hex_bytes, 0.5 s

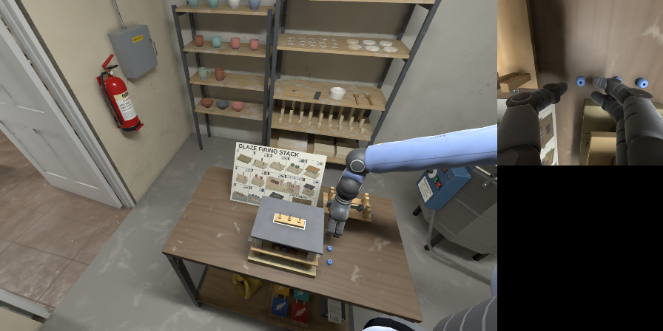R 356 845 521, 1 100 0, -25 0 -97, 43, tips 0 -34 177, 15 32 178, -15 31 178. Base. Camera 907, 0 68 73, 100 0 0

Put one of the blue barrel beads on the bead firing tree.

7E87EA92B800800800C8A8008497F48007CB8008007D37FD800800800
